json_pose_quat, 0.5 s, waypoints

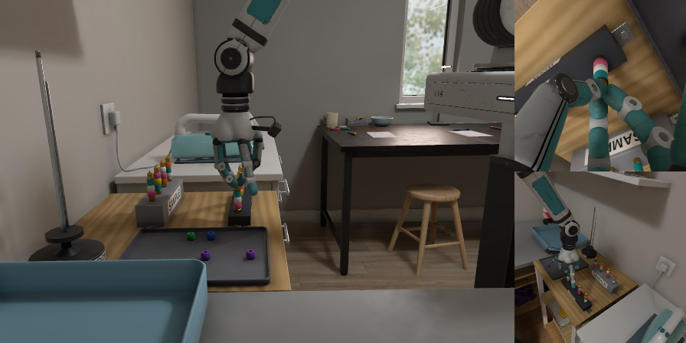R 560 -137 93, 1 0 -100, 99 -15 1, 0, tips 0 -5 144, 110 -36 132, 6 6 145, -7 6 146, -110 -36 132. Base. Camera 632 669 313, -14 -96 -24, -99 15 -2
{"arm": {"position": [0.560, -0.137, 0.093], "rotation": [0.005, 0.759, 0.651, 0.002], "gripper": 0.000, "thumb": [0.000, -0.005, 0.144], "index": [0.110, -0.036, 0.132], "middle": [0.006, 0.006, 0.145], "ring": [-0.007, 0.006, 0.146], "little": [-0.110, -0.036, 0.132]}, "base": [0.000, 0.000, 0.000]}

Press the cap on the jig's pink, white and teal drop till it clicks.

{"arm": {"position": [0.561, -0.138, 0.103], "rotation": [0.000, 0.759, 0.651, -0.001], "thumb": [0.000, -0.006, 0.145], "middle": [0.007, 0.007, 0.146], "ring": [-0.007, 0.007, 0.147]}}
